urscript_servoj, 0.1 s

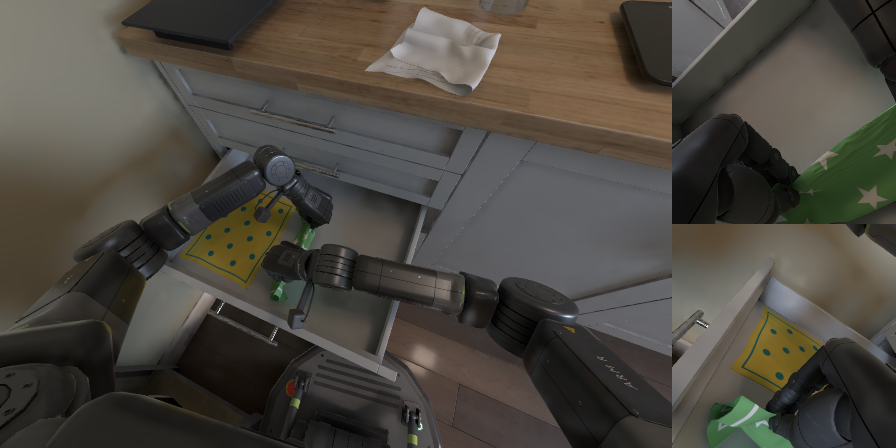R joints 61 4 -88 96 35 -43 19, 334 231 574, -5 25 -97, 23 95 23, 0, tips 13 38 125, 22 47 124, 5 50 126, -12 47 122, -28 49 109. L joints 57 42 -54 93 74 -75 -61, 500 196 551, 8 23 -97, 11 97 23, 0, tips 14 -39 125, 24 -47 125, 4 -49 125, -13 -47 122, -28 -48 109. Torso joints 111. Base. Head 14 46. Camera 210 21 1155, 44 17 -88, 23 -97 -7
servoj([1.0575, 0.0632, -1.5314, 1.6826, 0.6191, -0.7544, 0.3253]) # right
rq_move(255) # right
set_thumb([0.013, 0.038, 0.125]) # right
set_index([0.022, 0.047, 0.124]) # right
set_middle([0.005, 0.050, 0.126]) # right
set_ring([-0.012, 0.047, 0.122]) # right
set_little([-0.028, 0.049, 0.109]) # right
servoj([0.9877, 0.7286, -0.9417, 1.6182, 1.2859, -1.3065, -1.0641]) # left
rq_move(255) # left
set_thumb([0.014, -0.039, 0.125]) # left
set_index([0.024, -0.047, 0.125]) # left
set_middle([0.004, -0.049, 0.125]) # left
set_ring([-0.013, -0.047, 0.122]) # left
set_little([-0.028, -0.048, 0.109]) # left
set_torso([0.111])
set_base([0.000, 0.000, 0.0000])
set_head([0.2445, 0.8039])

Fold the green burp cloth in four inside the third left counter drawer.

servoj([1.0068, 0.1362, -1.5330, 1.7234, 0.5880, -0.6862, 0.3186]) # right
set_thumb([0.017, 0.063, 0.115]) # right
set_index([0.019, 0.037, 0.120]) # right
set_middle([0.005, 0.043, 0.123]) # right
servoj([0.9983, 0.6837, -0.9800, 1.6374, 1.2195, -1.3335, -0.9827]) # left
set_thumb([0.017, -0.062, 0.115]) # left
set_index([0.019, -0.036, 0.120]) # left
set_middle([0.004, -0.044, 0.122]) # left
set_ring([-0.013, -0.048, 0.122]) # left
set_base([0.000, 0.000, 0.0001])
